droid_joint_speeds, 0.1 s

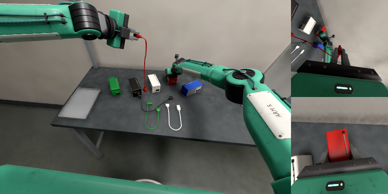R joints 85 9 -115 41 90 -35 -153, 901 -103 42, 58 14 -80, 25 -97 1, 60. L joints 123 49 -110 117 61 -35 150, 648 107 421, 75 -52 -42, 36 -22 91, 12. Torso joints 621. Camera 135 10 611, 67 7 -74, 11 -99 0

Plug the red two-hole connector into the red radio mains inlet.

[0.00, 0.00, 0.00, 0.00, 0.00, 0.00, 0.00, 0.55, 0.00, 0.00, 0.00, 0.00, 0.00, 0.00, 0.00, 1.00, 0.000]
